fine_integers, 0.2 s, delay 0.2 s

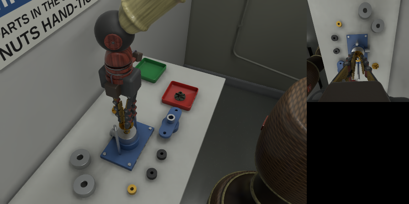R 544 381 135, 1 1 -100, 98 18 1, 15. Camera 229 692 670, 39 -56 -73, -82 -57 0
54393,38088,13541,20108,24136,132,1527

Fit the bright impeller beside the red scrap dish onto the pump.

54449,38093,10217,20111,24137,139,1074
